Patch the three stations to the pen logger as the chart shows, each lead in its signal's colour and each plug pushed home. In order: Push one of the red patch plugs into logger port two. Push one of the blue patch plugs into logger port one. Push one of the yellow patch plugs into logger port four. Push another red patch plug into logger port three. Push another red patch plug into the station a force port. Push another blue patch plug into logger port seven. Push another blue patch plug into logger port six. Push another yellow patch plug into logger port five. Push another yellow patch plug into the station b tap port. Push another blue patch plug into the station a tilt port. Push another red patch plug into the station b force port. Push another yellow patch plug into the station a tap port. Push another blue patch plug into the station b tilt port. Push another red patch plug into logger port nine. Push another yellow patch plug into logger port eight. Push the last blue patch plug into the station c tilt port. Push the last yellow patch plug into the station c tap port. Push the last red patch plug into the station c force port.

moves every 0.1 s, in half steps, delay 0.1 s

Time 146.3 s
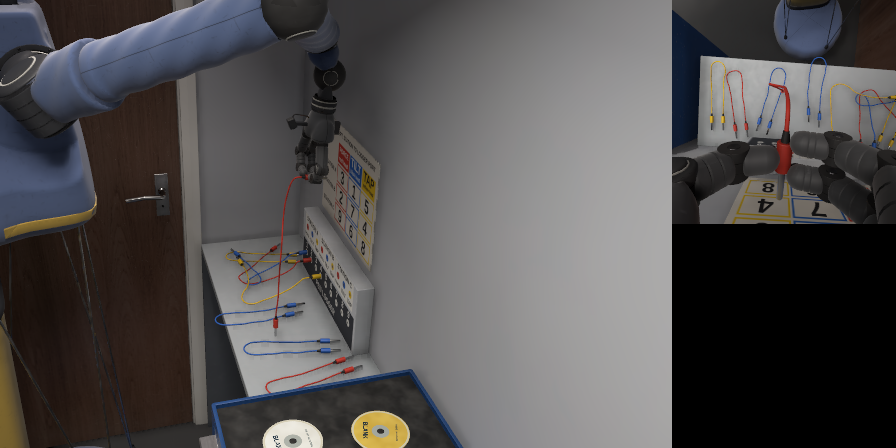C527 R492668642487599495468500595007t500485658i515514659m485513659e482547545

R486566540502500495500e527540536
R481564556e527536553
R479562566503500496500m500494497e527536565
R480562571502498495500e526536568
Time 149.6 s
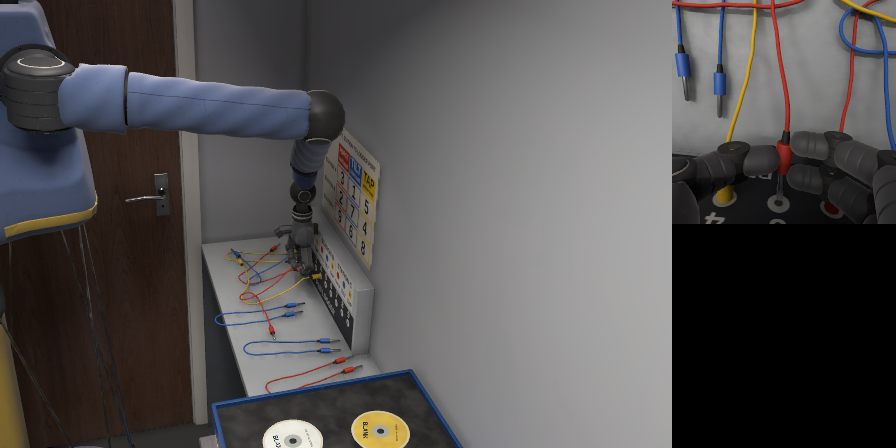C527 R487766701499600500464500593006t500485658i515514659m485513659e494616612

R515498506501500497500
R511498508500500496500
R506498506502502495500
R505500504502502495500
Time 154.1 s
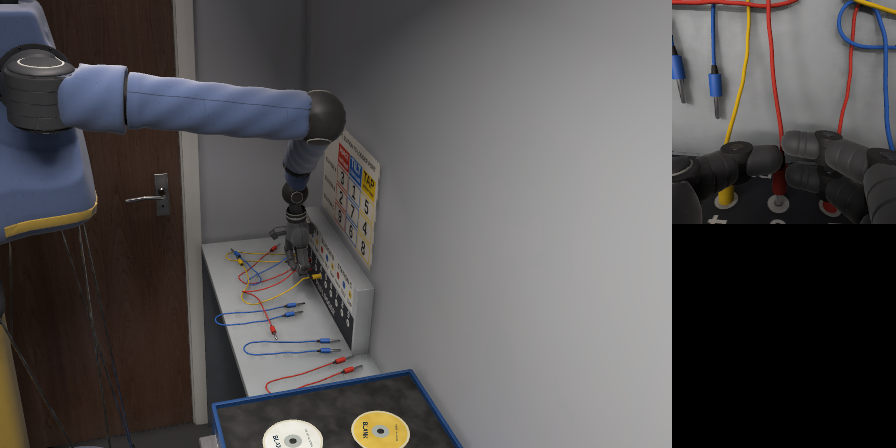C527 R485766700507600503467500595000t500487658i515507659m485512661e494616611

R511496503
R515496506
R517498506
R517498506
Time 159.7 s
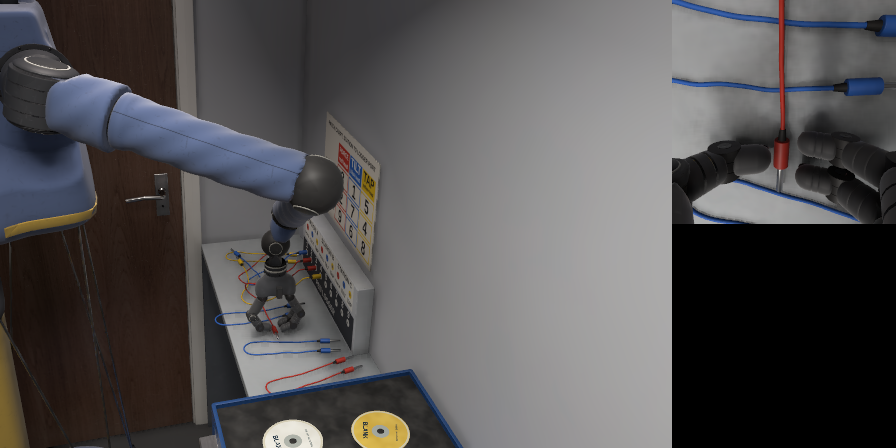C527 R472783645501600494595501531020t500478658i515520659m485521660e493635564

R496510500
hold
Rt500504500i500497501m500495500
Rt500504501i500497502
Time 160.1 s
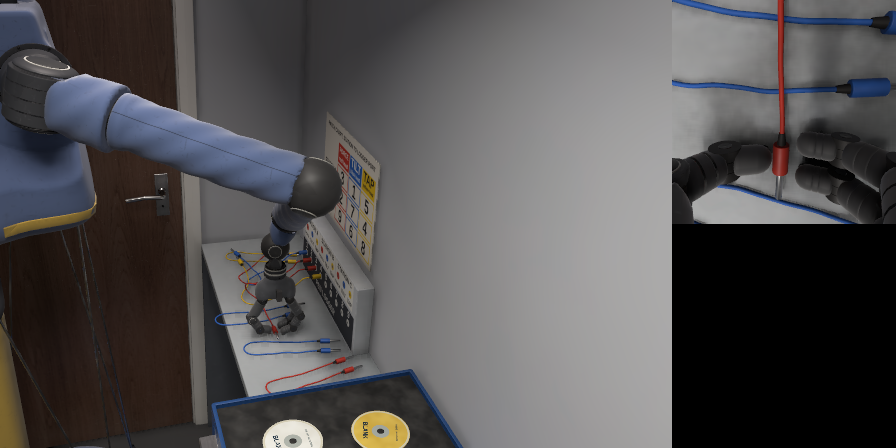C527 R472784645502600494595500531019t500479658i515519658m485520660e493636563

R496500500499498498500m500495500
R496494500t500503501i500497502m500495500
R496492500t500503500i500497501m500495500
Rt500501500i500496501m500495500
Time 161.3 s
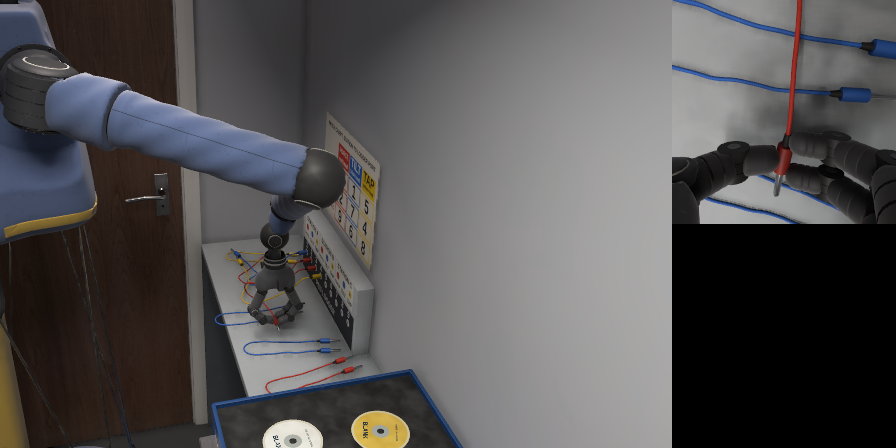C527 R472770647502600496588500548006t500485659i515513660m485513660e495628562

R499426514501472502500m500492497e507454492
R497428520501468502500e507452501
R499426535500460500500
R500434562498450501500
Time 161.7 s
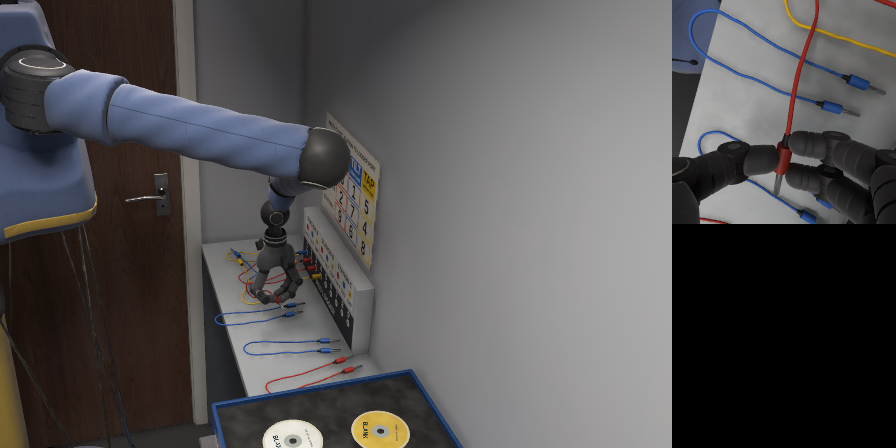C527 R472756651503600498574499567006t500485659i515513660m485512660e497617564

R500450591498442501500
R500468612497438499500e508476605
R501480618496436497500e504478614
R501482621498436497500e497480614
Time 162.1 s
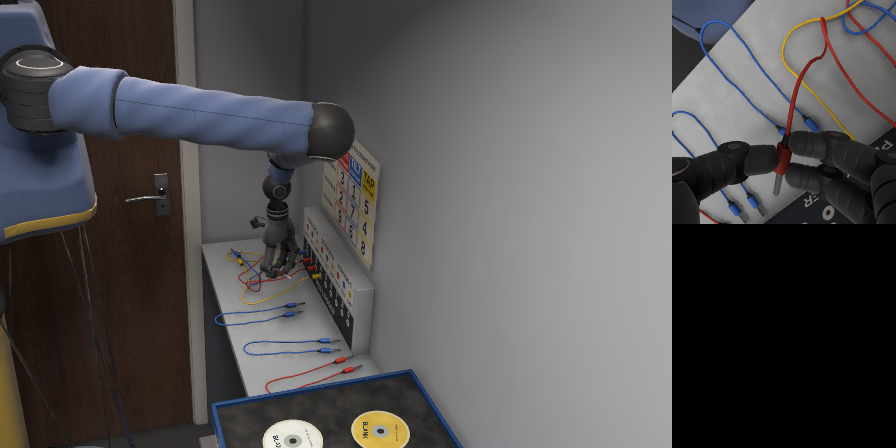C527 R472749674504600498536501593006t500485659i515513660m485512660e498611586

R502482620501436497500e491484608
R501484621501436497500e487482605
R501484618501436497500e482482604
R502484615501440497500e481484593
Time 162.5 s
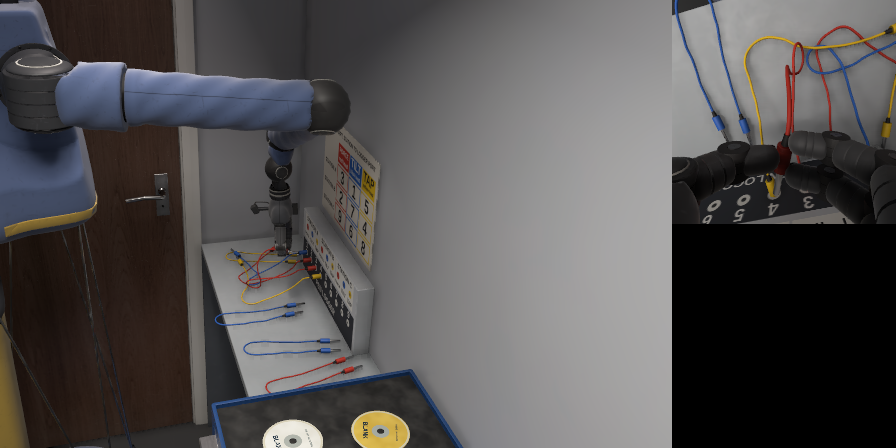C527 R473746701507600500487501599006t500485659i515513660m485512660e495606611

R502486606501448497500e478488583
R500490587501462497500e483494569
R499492564502478499500e488498548
R502496540
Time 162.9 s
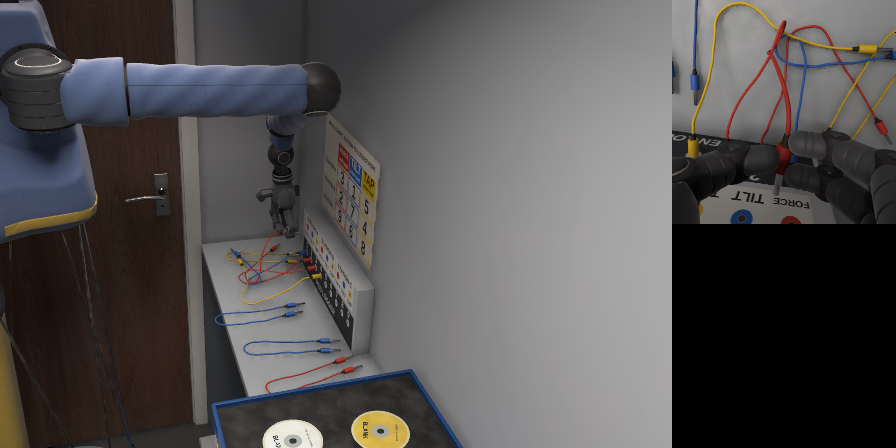C527 R474744721507600502457501591006t500485659i515513660m485512660e491604627

R506494519502498499500
R506496506
R504498503502500499500
R501498502
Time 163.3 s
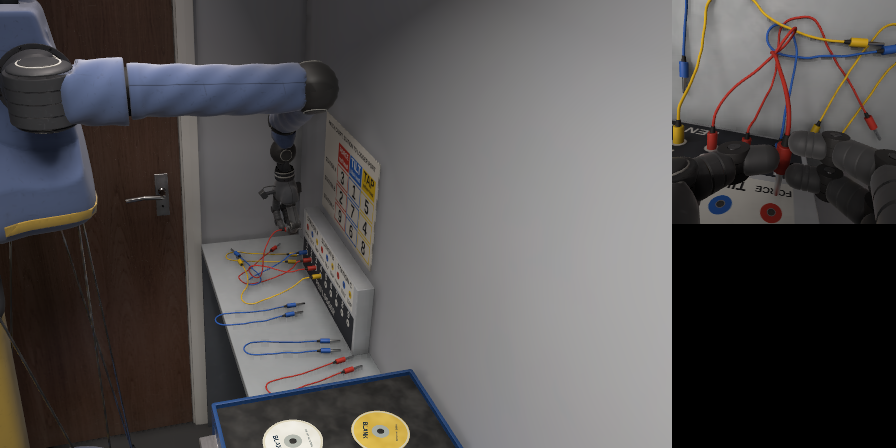C527 R475744723507600503457500590006t500485659i515513660m485512660e490604628

hold
hold
hold
R504496503503502496500
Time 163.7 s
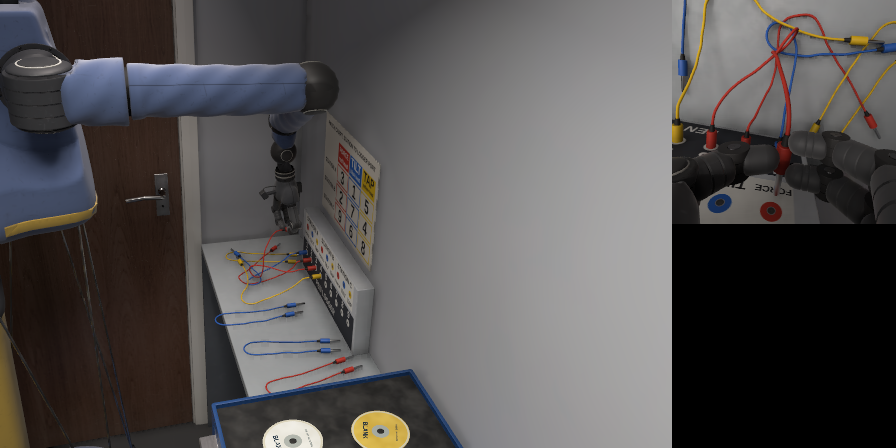C527 R476744723508600503457500590006t500485659i515513660m485512660e490604628

R511494503503502494500
R514494504
R515494506501500497500
R516496507
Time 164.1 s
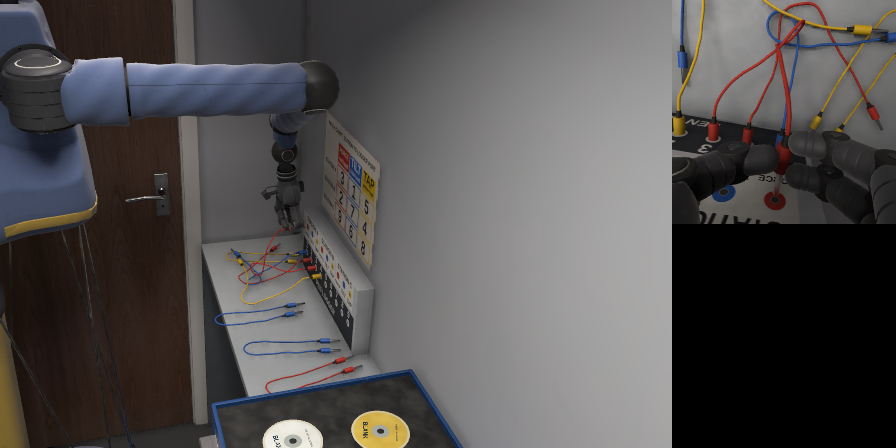C527 R479743724510599505458500591006t500485659i515513660m485512660e490603628

R516498507
R516498507
R516496507
R509496504
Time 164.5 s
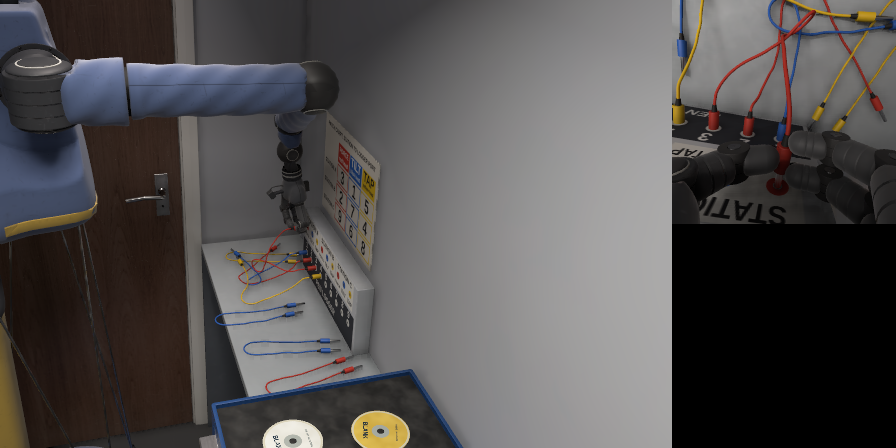C527 R483743725510599505458500591005t500485659i515513660m485512661e490604628

hold
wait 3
Ri500494497m500493496
Rt500503497i500499498m500499498
Rt500497499i500505500m500505499
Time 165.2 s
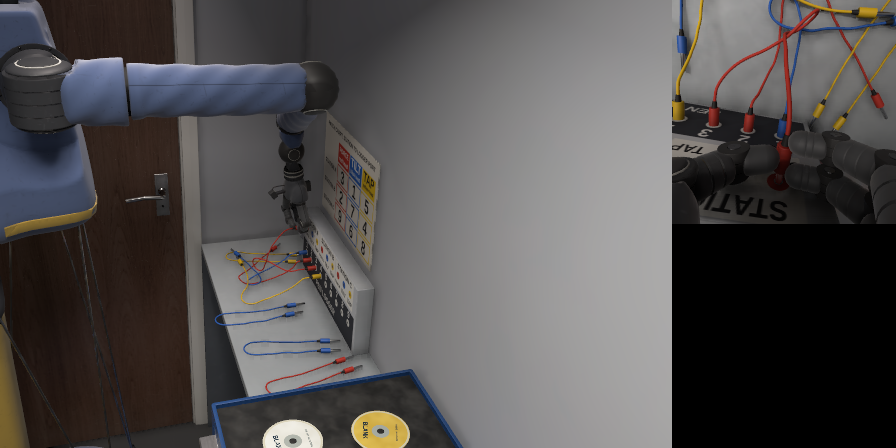C527 R483744725511599505458500591006t500484659i515513660m485513660e490604628

Rt500494500i500507500m500507500
Rm500507500
hold
Rt500499500m500502500
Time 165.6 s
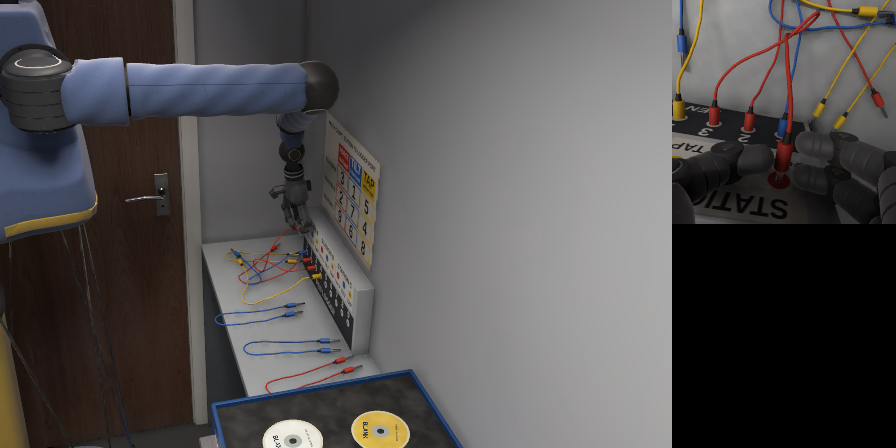C527 R484743725511599505458500591018t500479659i515520660m485520660e490604628

hold
R490498499500504500500
R479500495499510503500e498506505
R474502494498514505500
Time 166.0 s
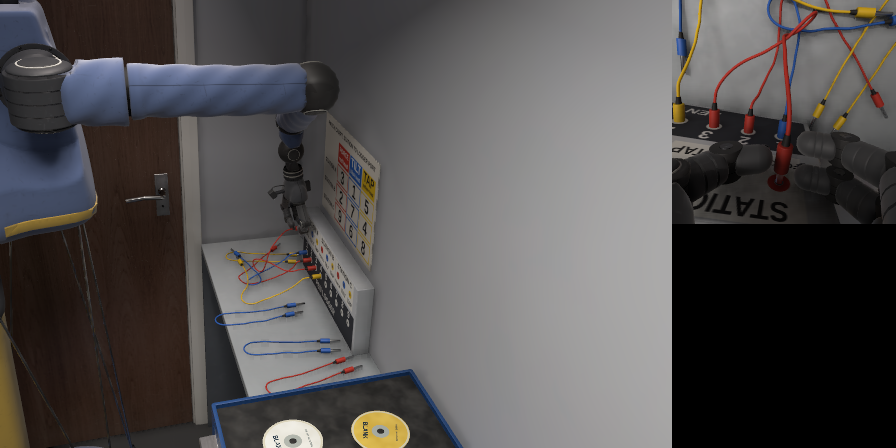C527 R482744725510599504461500592019t500479659i515520660m485520660e490604628

R472502495498514505500
R479500495497510504500
R489498497
hold
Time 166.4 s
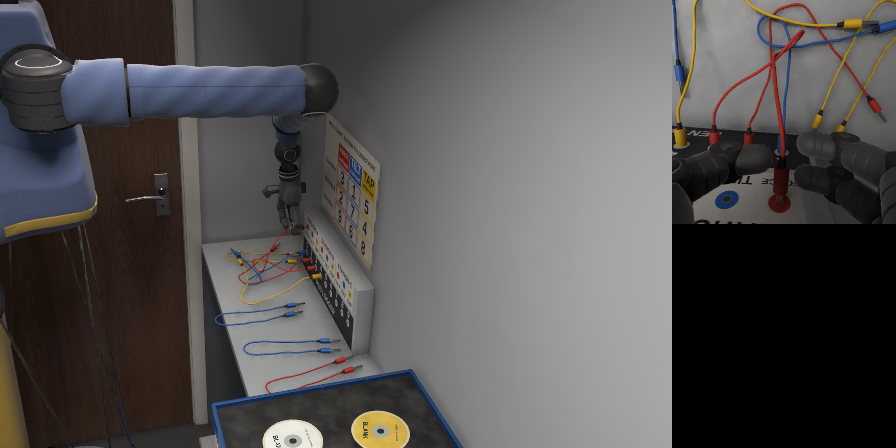C527 R478744724507600502468500595019t500479659i515520660m485520660e490605628

hold
Rt500506500i500495500m500495500
hold
Ri500495500m500495500
Rt500503500i500495500m500495500
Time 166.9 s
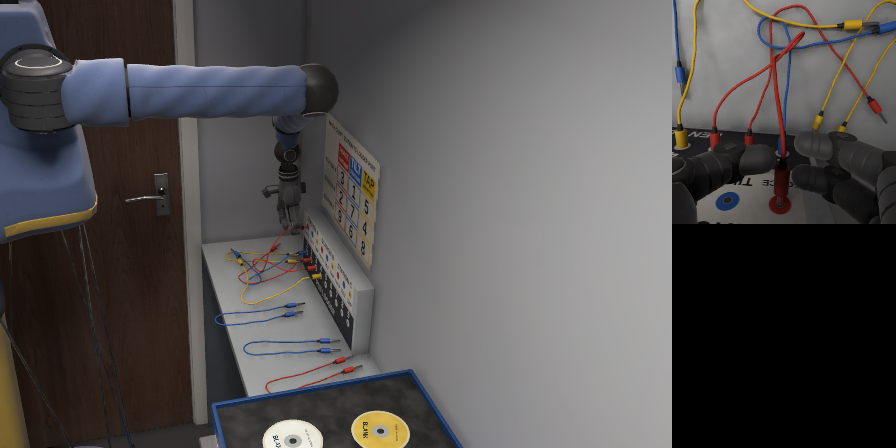C527 R478744724507600502468500595010t500484659i515516660m485516660e490605628

Rt500503500i500495500m500495500
Rt500503500i500495500m500501500
Rt500504500i500495500m500501500
Rt500499500i500495500
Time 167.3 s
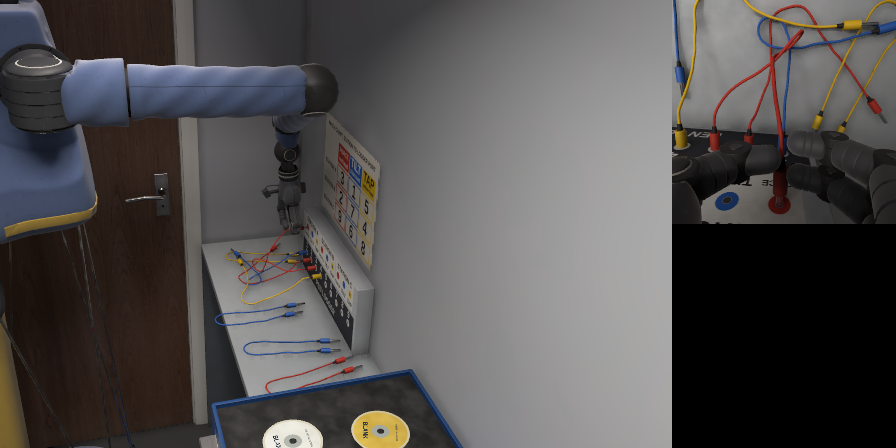C527 R478744724507600502468500595003t500487659i515510660m485514660e490605628

Ri500495500
Ri500495500
Rt500502499i500500499m500499499
Rt500504498i500499498m500497498
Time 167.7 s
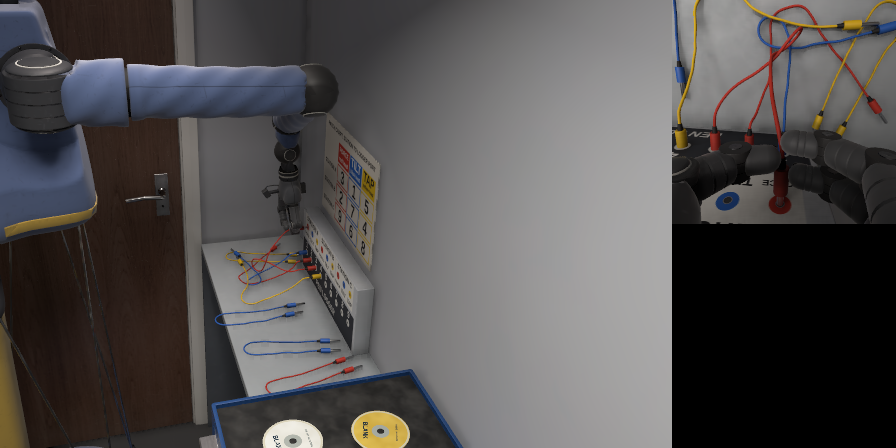C527 R478744724507600502468500595002t500486659i515506660m485515660e490605628

R501498502t500505498
R506496503m500497499
R509496504
R513496507t500502499
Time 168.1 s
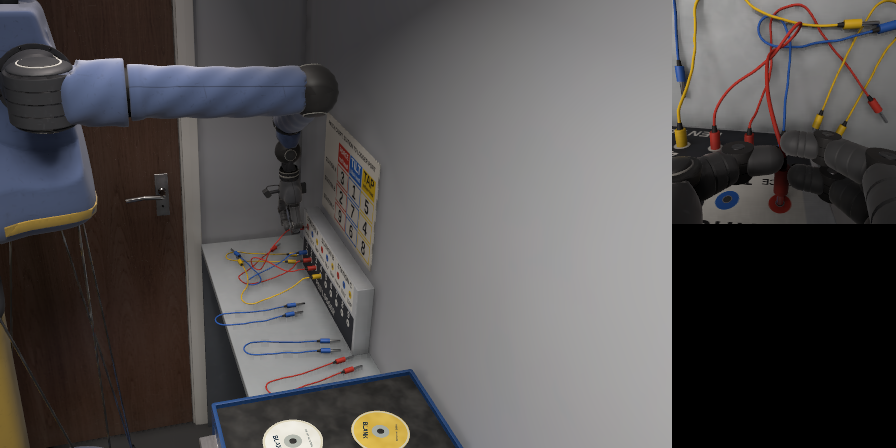C527 R479744724507600502468500595000t500488658i515506659m485514660e490605628

R515498506
R517498506
R520498507
R521498509
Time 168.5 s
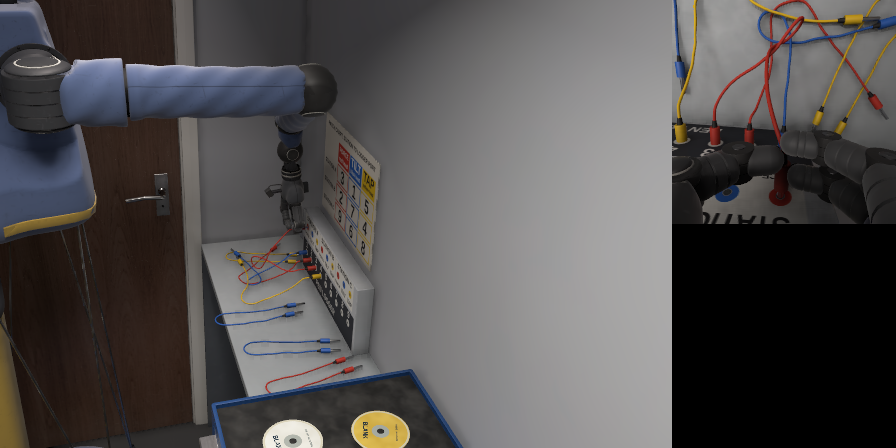C527 R481744725507600502468500595000t500488658i515506659m485514660e490606629

R517498506
hold
R506498503
R501498502
